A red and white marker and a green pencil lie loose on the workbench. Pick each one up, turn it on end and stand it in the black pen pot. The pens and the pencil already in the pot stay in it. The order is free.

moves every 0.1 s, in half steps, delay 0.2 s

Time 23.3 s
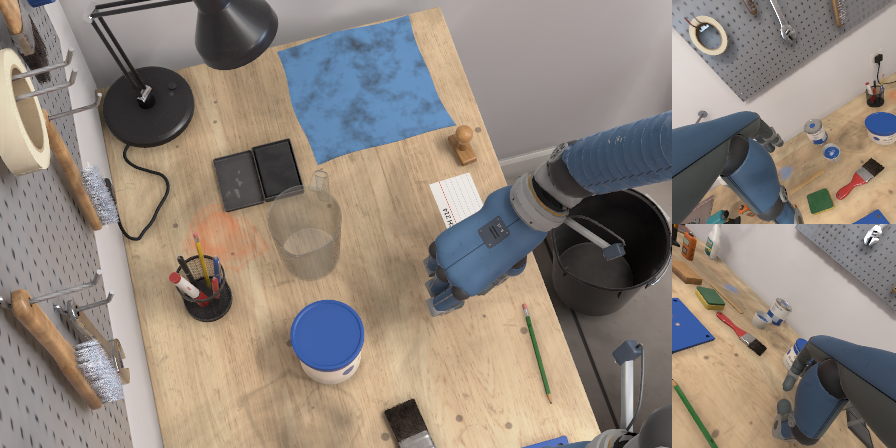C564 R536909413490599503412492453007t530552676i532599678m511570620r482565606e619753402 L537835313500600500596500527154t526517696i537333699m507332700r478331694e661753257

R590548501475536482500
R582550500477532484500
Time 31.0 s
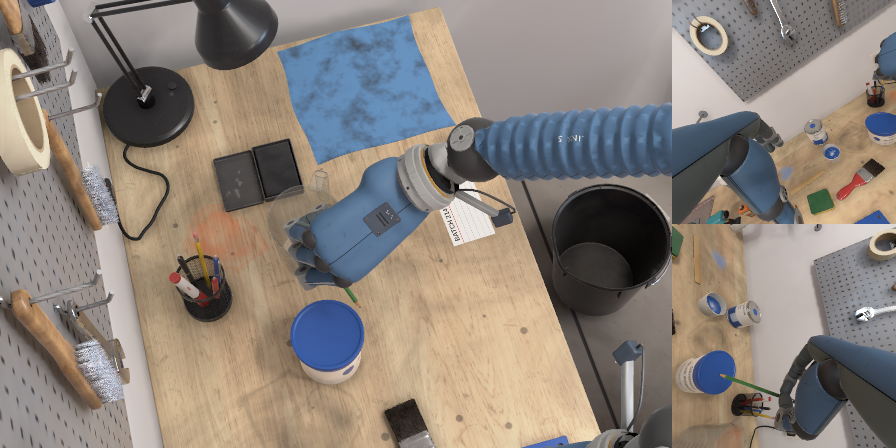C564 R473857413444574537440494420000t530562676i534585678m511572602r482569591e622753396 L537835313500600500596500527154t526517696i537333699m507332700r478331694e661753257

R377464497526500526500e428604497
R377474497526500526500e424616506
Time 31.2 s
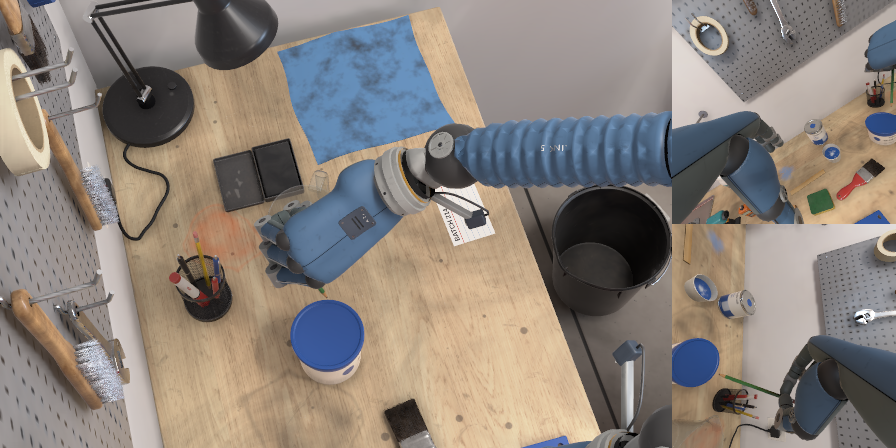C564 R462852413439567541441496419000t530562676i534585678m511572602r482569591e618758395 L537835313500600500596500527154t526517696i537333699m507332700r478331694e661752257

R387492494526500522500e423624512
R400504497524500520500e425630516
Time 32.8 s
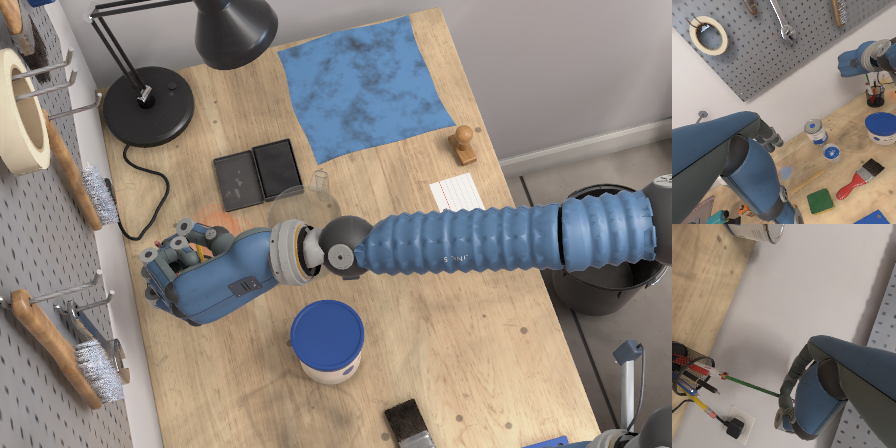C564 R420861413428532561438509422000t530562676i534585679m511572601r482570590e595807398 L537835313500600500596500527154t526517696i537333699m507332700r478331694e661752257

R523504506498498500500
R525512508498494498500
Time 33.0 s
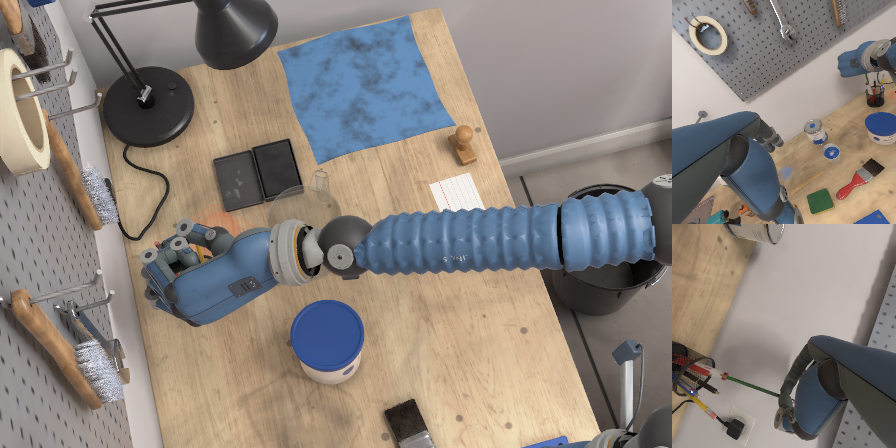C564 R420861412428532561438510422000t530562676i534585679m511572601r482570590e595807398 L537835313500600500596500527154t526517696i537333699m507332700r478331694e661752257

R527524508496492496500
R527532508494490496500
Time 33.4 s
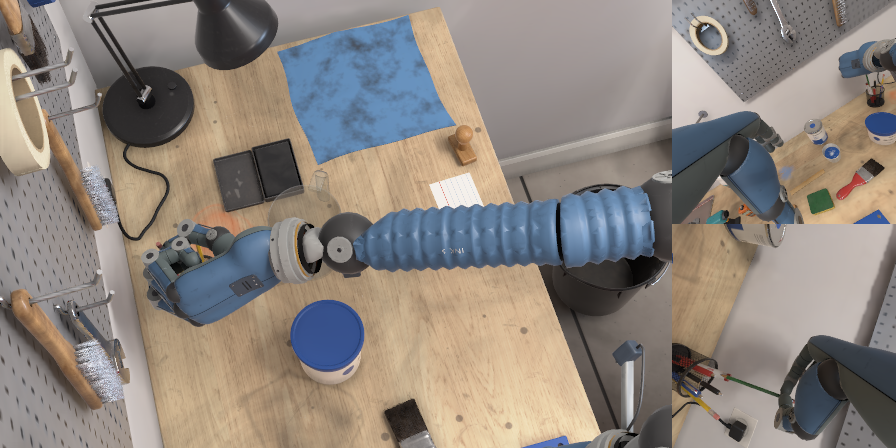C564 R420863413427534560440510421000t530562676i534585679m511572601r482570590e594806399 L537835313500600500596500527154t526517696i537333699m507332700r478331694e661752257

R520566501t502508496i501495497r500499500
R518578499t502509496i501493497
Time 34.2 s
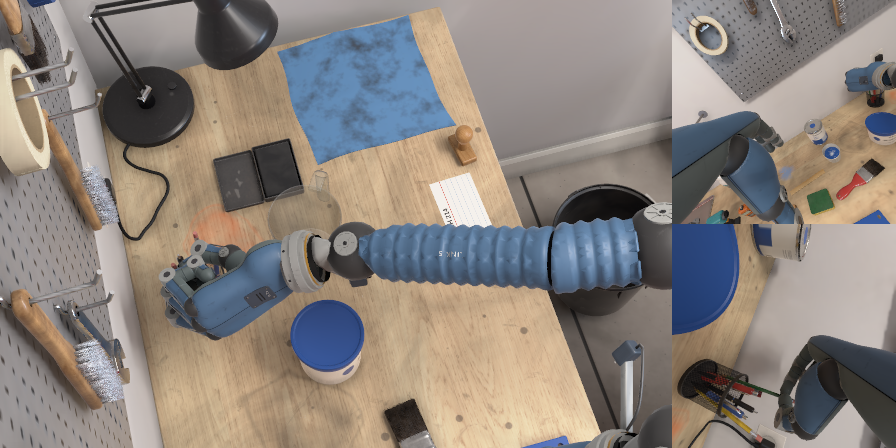C564 R422885414425537555444507418000t530562676i534585679m511572601r482569590e594822395 L537835313500600500596500527154t526517696i537333699m507332700r478331694e661752257

R514524499t502509495i501493496
Rt501506497i500496498
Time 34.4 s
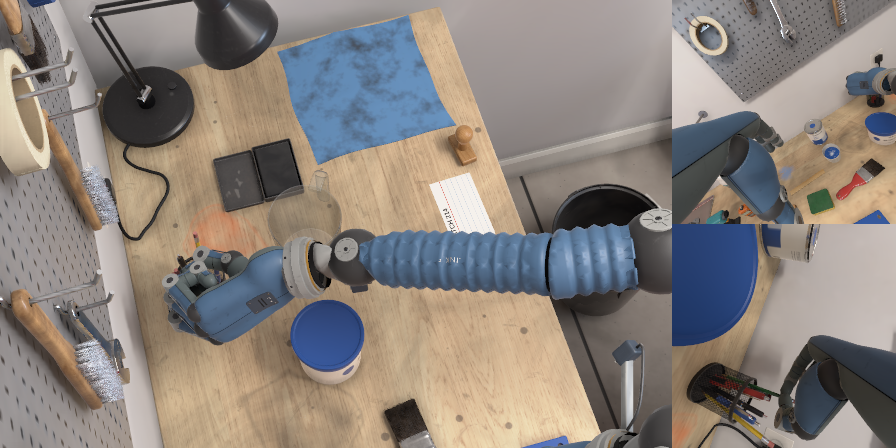C564 R422890413425537555444507418000t530562676i534585679m511572601r482569590e594826396 L537835313500600500596500527154t526517696i537333698m507332700r478331694e661752257

hold
hold
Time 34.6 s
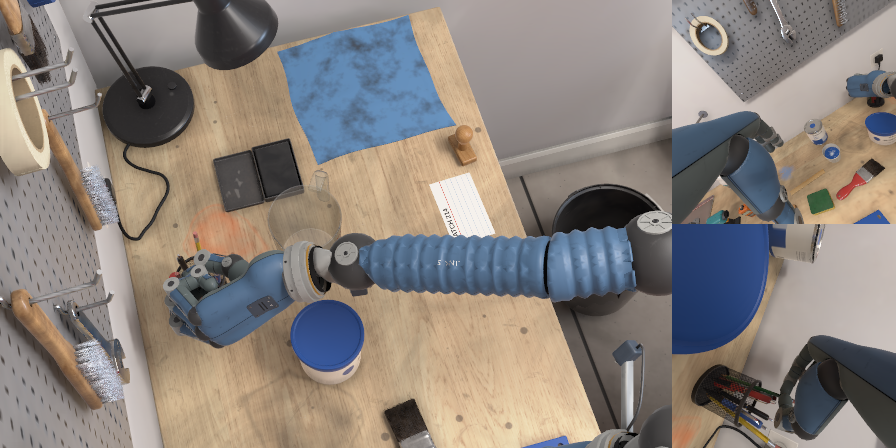C564 R421892413425536555443507418000t530562676i534585679m511572601r482569590e594828396 L537835313500600500596500527154t526517696i537333699m507332700r478331694e661752257

hold
Rt500503498i500498499
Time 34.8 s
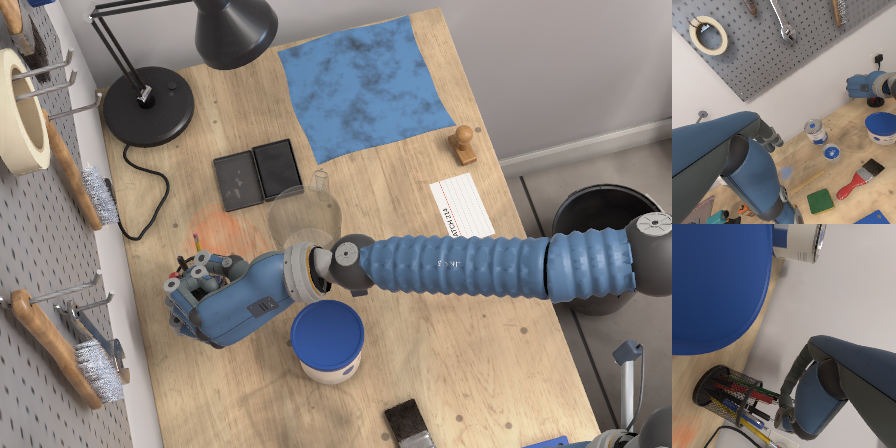C564 R422893413425536555444507418000t530562676i533585679m511572601r482569590e594829396 L537835313500600500596500527154t526517696i537333699m507332700r478331694e661752257

Rt500499500i500501500
Rt500498500i500502500
Rt500497500i499503500
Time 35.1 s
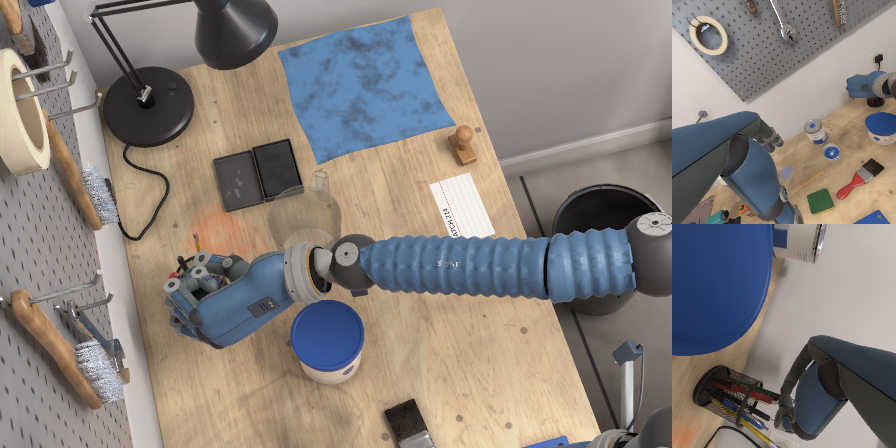C564 R422893413425536555444507418000t530562676i533585679m511572601r482569590e594829396 L537835313500600500596500527154t526517696i537333699m507332700r478331694e661752257

Rt500494500i499507500m500500503r500498504
Rt500496500m500499505r500497509
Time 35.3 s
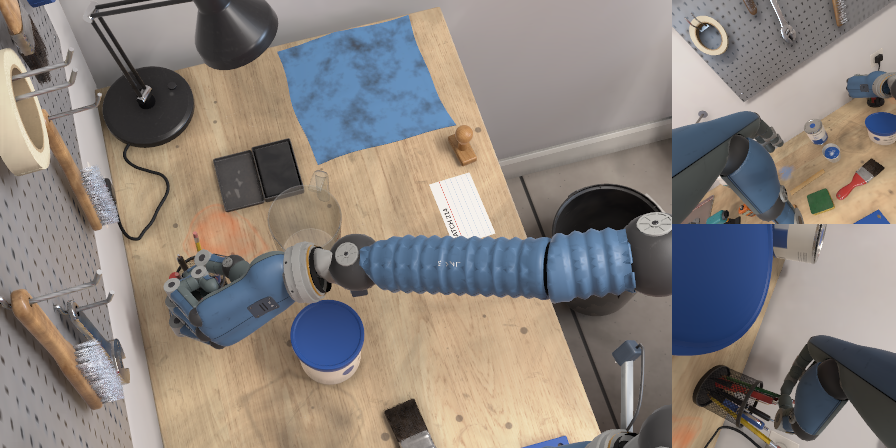C564 R422893413425536555444507418000t530561676i533586679m511572601r482569590e594829396 L537835313500600500596500527154t526517696i537333699m507332700r478331694e661752257

Rt500498500m500499509r500496510
Ri500502500m500500509r500499509
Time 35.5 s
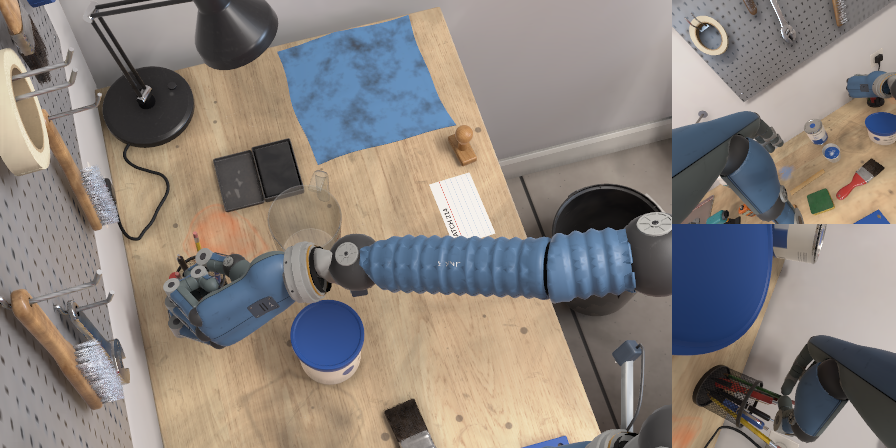C564 R422893413425536555444507418000t530557676i533591679m511572602r482567592e594829396 L537835313500600500596500527154t526517696i537333699m507332700r478331694e661752257

R514494499t500497500i500504500m500499506r500499507
R514484499m500500503r500500505
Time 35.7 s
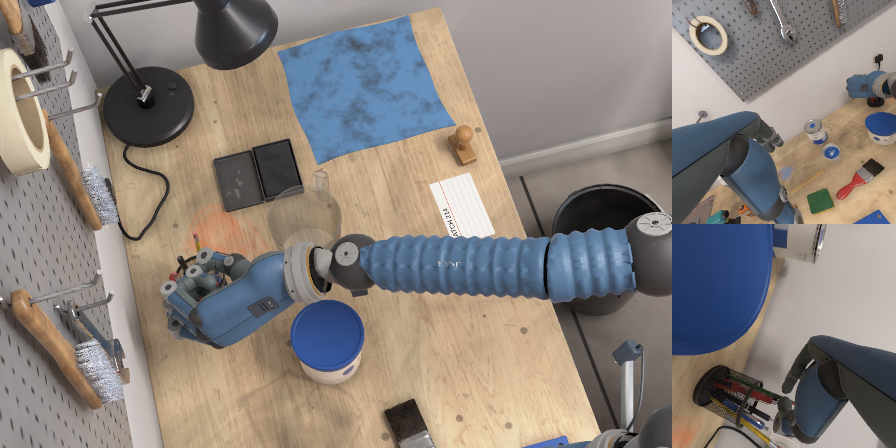C564 R422893413425536555444507418000t530556676i533593679m511571608r482565600e594829396 L537835313500600500596500527154t526517696i537333699m507332700r478331694e661752257

R514462499m499500503r500500503
R514438497m499500504r500500502
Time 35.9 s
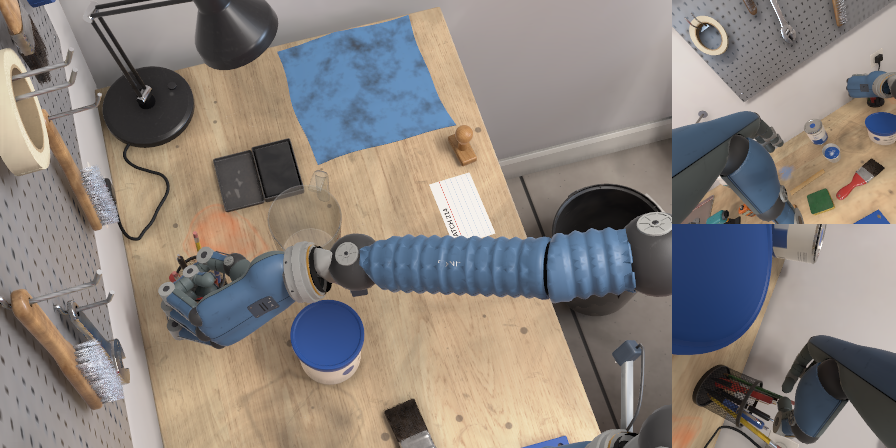C564 R422892413425536555444507418002t530555676i533595679m511571612r482565604e594828396 L537835313500600500596500527154t526517696i537333699m507332700r478331694e661752257

R524412498
R538398499m500500503
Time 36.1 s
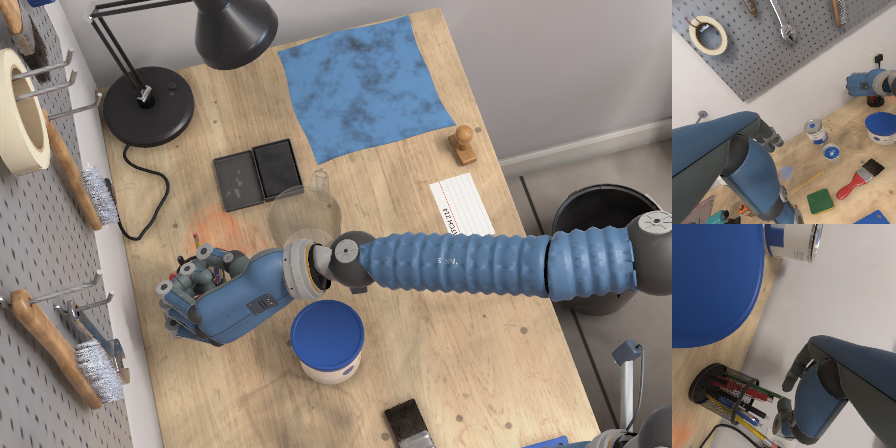C564 R421889414424536555444507418004t530554676i533597679m511571614r482565606e594827396 L537835313500600500596500527154t526517696i537333699m507332700r478331694e661752257

R562398499m500500503
R582408502m500500503
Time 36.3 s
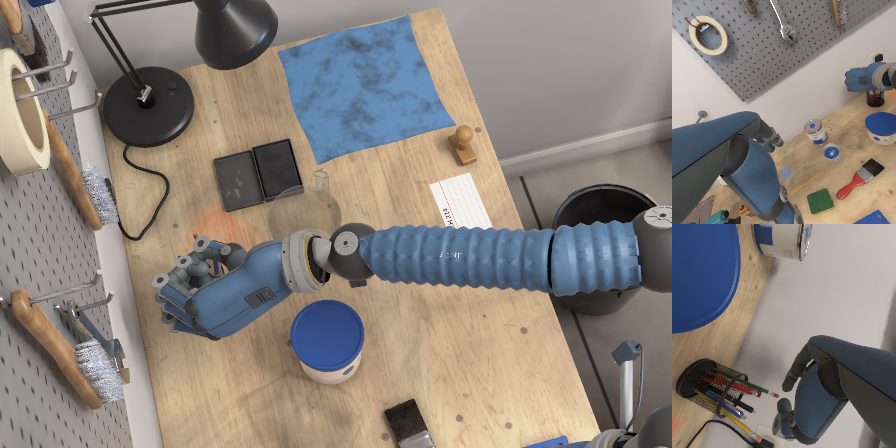C564 R422881413424536554444507417005t530553676i533597679m510571616r482565607e594821394 L537835313500600500596500527154t526517696i537333699m507332700r478331694e661752257

R605426504e550432418
R621442507e560436415
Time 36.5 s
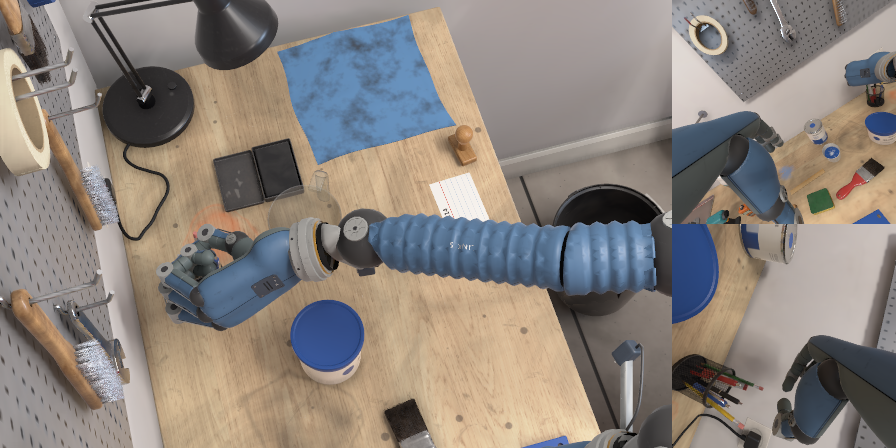C564 R426871413423535554445506417005t530553676i533597679m510571618r482565607e597813389 L537835313500600500596500527154t526517696i537333699m507332700r478331694e661752257

R627456511e563422431
R623468511e556394466
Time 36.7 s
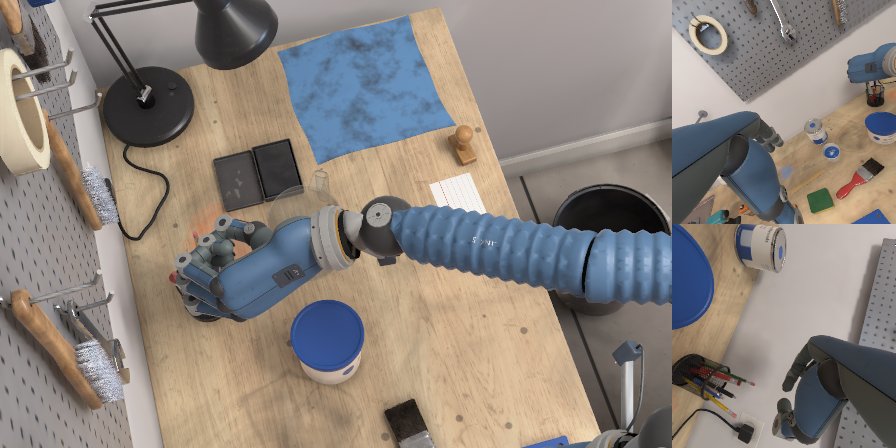C564 R435864414423536553446506416005t530553676i533597679m510570619r482565607e603806381 L538835313501600500596499527154t526517696i537333699m507332700r478331694e661752257

R607478508502506496500e544382499
R581488504e529402516
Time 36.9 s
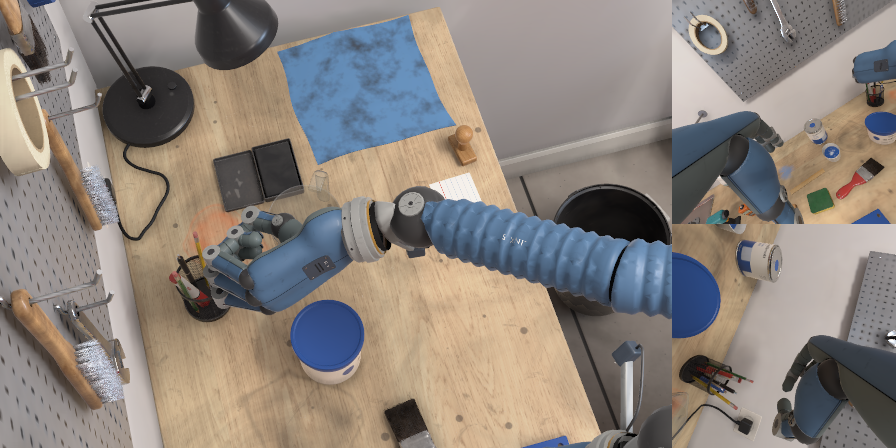C564 R445860415423535553445505416005t530553676i533597679m510570619r482565607e609800372 L537835313501600500596499527154t526517696i537333699m507332700r478331694e661753257

R552494498e514436521
R528500498e500468522
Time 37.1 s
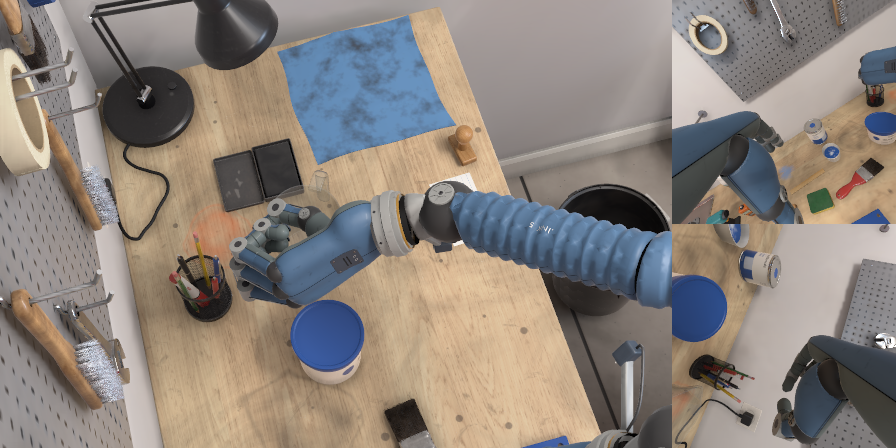C564 R454858416423534554445506417005t530553676i533597679m510570619r482565607e615790369 L538835313501600500596499527154t526517696i537333699m507332700r478331694e661753257

hold
R506500500
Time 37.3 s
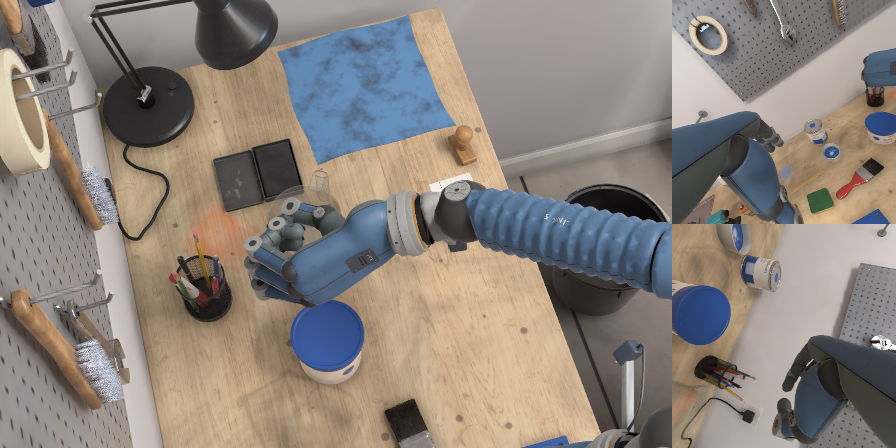C564 R458857416423535554444506417005t530553676i533597679m510570619r482565607e618783370 L538835313500600500596500527154t526517696i537333699m507332700r478331694e661753257

hold
hold
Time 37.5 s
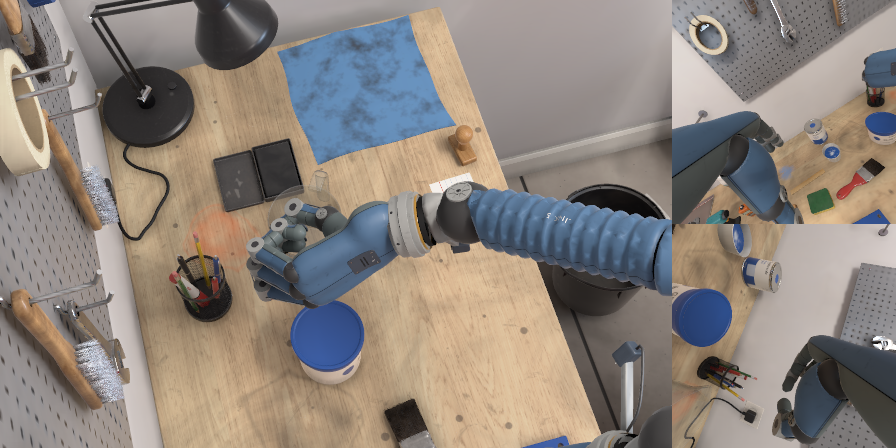C564 R459858416424535555444507418005t530553676i533597679m510570619r482565607e618781370 L537835312500600500596500527154t526517696i537333699m507332700r478331694e661753257

hold
hold
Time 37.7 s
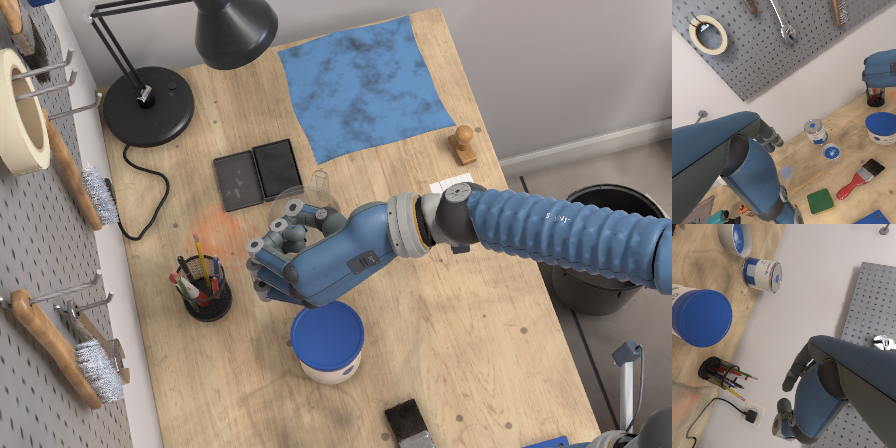C564 R459858416424536555444507418005t530553676i533597679m510570619r482565607e618781371 L537835313500600500596500527154t526517696i537333699m507332700r478331694e661753257

R504496500
R504494500
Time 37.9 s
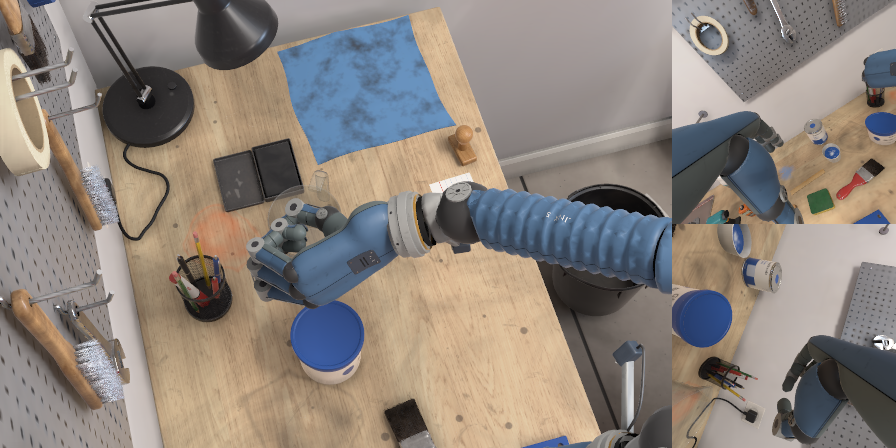C564 R459858416425536555444507418005t530553676i533597679m510570619r482565607e618780371 L537835313500600500596500527154t526517696i537333699m507332700r478331694e661753257

hold
hold
hold
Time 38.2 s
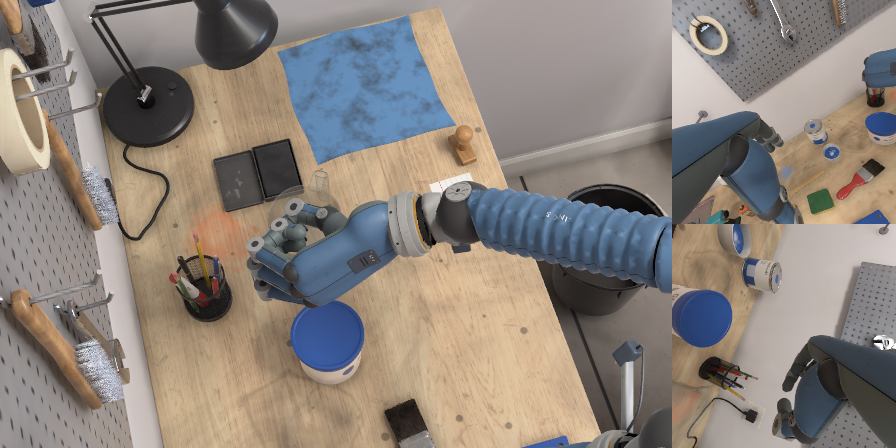C564 R459858416425536555444507418005t530553676i533597679m510570619r482565607e618780371 L537835313500600500596500527154t526517696i537333699m507332700r478331694e661753257

hold
hold
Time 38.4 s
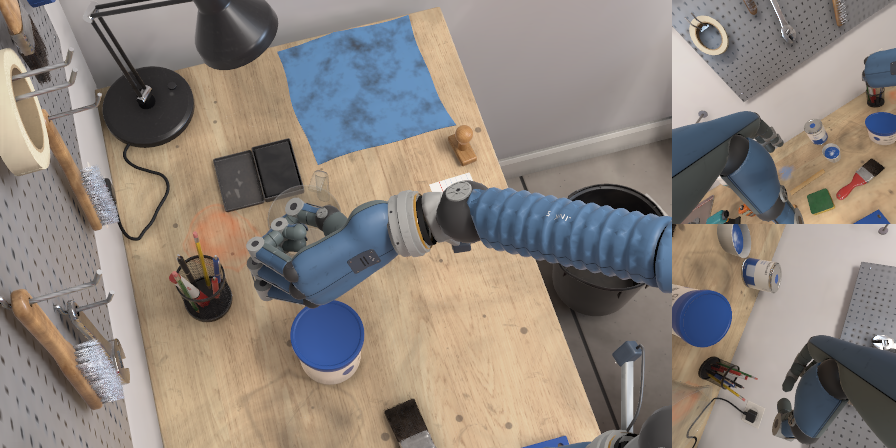C564 R459858416425536555444507418005t530553676i533597679m510570619r482565607e619780371 L537835313500600500596500527154t526517696i537333699m507332700r478331694e661753257

hold
hold
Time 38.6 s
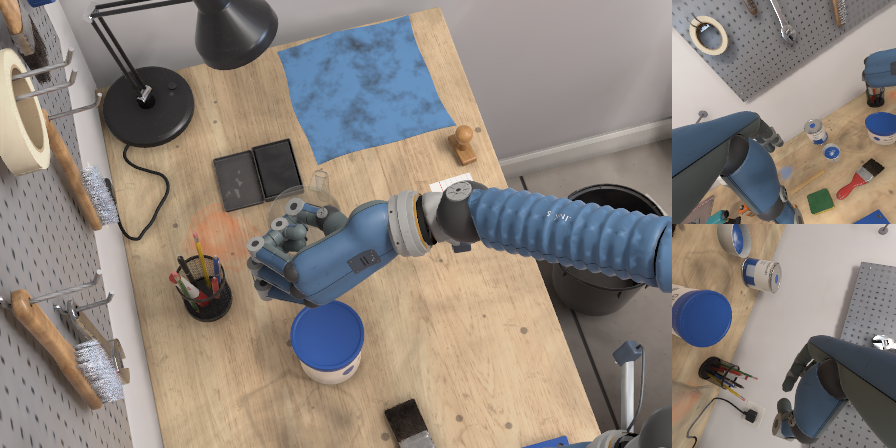C564 R459858416425536555444507418005t530553676i533597679m510570619r482565607e619780371 L537835313500600500596500527154t526517696i537333699m507332700r478331694e661753257

hold
hold
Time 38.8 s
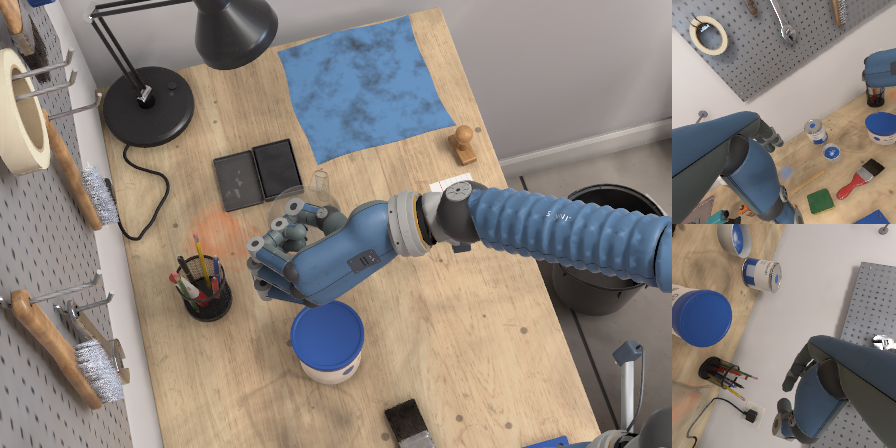C564 R459858416425536555444507418005t530553676i533597679m510570619r482565607e619780371 L537835313500600500596500527154t526517696i537333699m507332700r478331694e661753257

hold
hold
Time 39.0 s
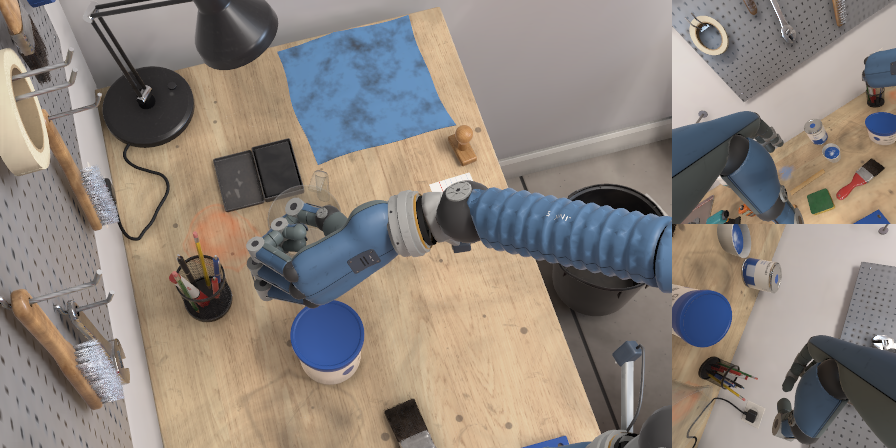C564 R459858416425536555444507418005t530553676i533597679m510570619r482565607e619780371 L537835313500600500596500527154t526517696i537333699m507332700r478331694e661753257

done
